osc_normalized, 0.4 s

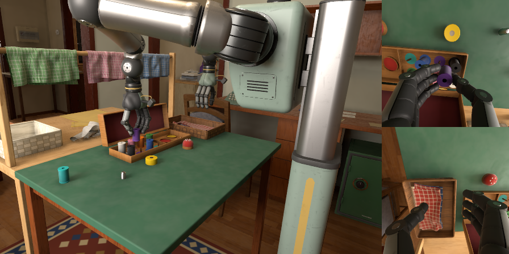R 401 -269 170, -1 1 -100, 1 100 1, 69, tips 0 -44 145, 23 43 146, 0 43 147, -23 43 146. L 502 119 109, 0 -4 -100, 9 100 -4, 25, tips 0 21 145, 23 -18 146, 0 -22 147, -23 -19 146. Base. Camera -148 809 389, 49 -83 -27, -85 -52 4

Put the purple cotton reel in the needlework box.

[0.000, -0.003, -0.001, 0.000, 0.000, 0.000, -0.11, 0.000, 0.000, 0.000, 0.000, 0.000, 0.000, 0.000, 0.000, 0.000, 0.000, 0.000, 0.000, -0.013, -0.121, -0.109, 0.000, 0.000, 0.000, 0.86, 0.000, -0.019, -0.003, 0.000, 0.012, 0.000, 0.000, 0.007, 0.000, 0.000, 0.007, 0.000, 0.000, 0.000, 0.000]
